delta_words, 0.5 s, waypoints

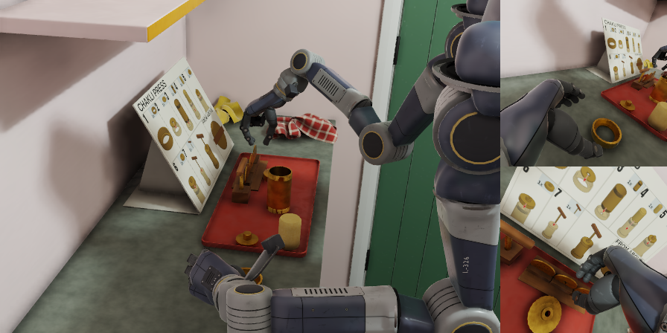R 40 604 1412, 0 100 0, -98 0 17, 22, tips 15 28 124, 24 65 126, 6 65 125, -10 40 66, -21 39 60. L -20 635 870, 26 61 75, 84 23 -49, 85, tips 15 3 124, 21 -97 126, 4 -97 125, -13 -97 122, -28 -98 106. Base. Camera 1511, 1 44 90, 100 -3 0

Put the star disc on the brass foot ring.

R left 19 down 33 near 4 tipaway 0 open 1t500500500i500500500m500500500r500500501l500500500 L right 0i500501500m500500500r500500500l500500500
